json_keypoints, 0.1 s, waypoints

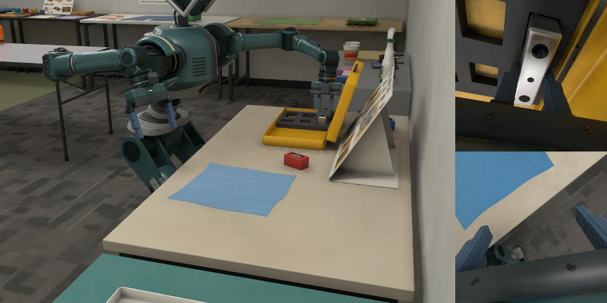R 259 -514 158, 37 -9 -93, -28 -96 -1, 110. L 515 213 48, 3 -19 -98, 98 18 -1, 29. Base. Camera 1086 -1640 598, -44 83 -35, 88 47 -1
{"right": {"points": [215.3, -503.0, 269.1, 277.3, -451.8, 158.8, 241.5, -576.7, 157.3]}, "left": {"points": [511.2, 235.5, 166.1, 539.1, 217.1, 48.2, 490.5, 208.0, 48.5]}, "base": [0.0, 0.0, 0.000]}

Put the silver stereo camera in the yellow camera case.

{"right": {"points": [215.2, -503.1, 268.9, 277.3, -451.7, 158.8, 241.9, -576.7, 157.1]}, "left": {"points": [510.8, 237.5, 160.9, 524.5, 215.7, 43.3, 504.8, 212.0, 43.3]}, "base": [0.3, 0.0, 0.000]}
